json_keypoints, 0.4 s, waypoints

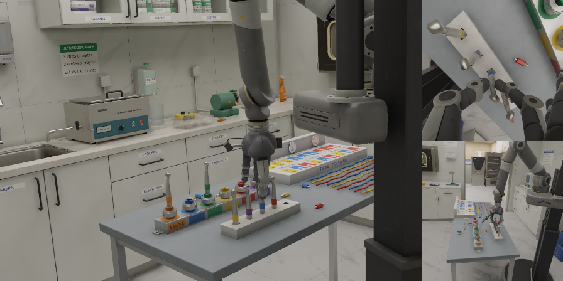R 393 153 919, 0 0 -100, 97 -24 0, 6, tips 0 -17 175, 30 116 164, 0 12 177, -30 115 164. Base. Camera -856 693 1338, 94 -30 -19, -31 -95 -6
{"arm": {"points": [392.3, 153.1, 1039.0, 380.2, 156.0, 919.0, 405.2, 150.0, 919.0], "thumb": [0.0, -16.8, 175.1], "index": [30.3, 115.8, 164.3], "middle": [0.0, 12.3, 177.4], "ring": [-30.3, 115.2, 164.1]}, "base": [0.0, 0.0, 0.000]}

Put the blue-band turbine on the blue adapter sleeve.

{"arm": {"points": [392.5, 153.4, 1064.5, 383.1, 155.8, 944.4, 402.6, 151.1, 944.5], "thumb": [0.0, -4.3, 170.1], "index": [30.3, 104.3, 172.2], "middle": [0.0, -6.7, 168.4], "ring": [-30.3, 102.3, 172.5]}, "base": [-0.1, 0.0, 0.000]}
